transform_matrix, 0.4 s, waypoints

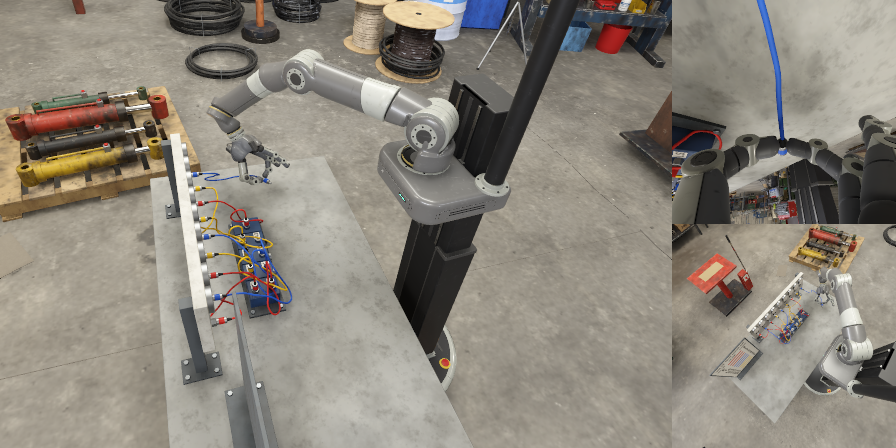R 410 -433 925, -39 38 -84, -83 -54 14, 8, tips 0 -18 159, 30 104 172, 0 13 160, -30 98 175. Base. Camera 730 868 1989, -32 -65 -69, -93 37 8
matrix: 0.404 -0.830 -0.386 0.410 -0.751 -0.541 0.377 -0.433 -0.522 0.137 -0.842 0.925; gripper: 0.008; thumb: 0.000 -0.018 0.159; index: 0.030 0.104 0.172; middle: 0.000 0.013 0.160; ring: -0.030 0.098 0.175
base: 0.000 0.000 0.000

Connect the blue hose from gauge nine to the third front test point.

matrix: 0.403 -0.829 -0.389 0.410 -0.749 -0.542 0.380 -0.434 -0.526 0.138 -0.839 0.929; gripper: 0.000; thumb: 0.000 -0.007 0.152; index: 0.030 0.098 0.175; middle: 0.000 -0.001 0.152; ring: -0.030 0.095 0.176
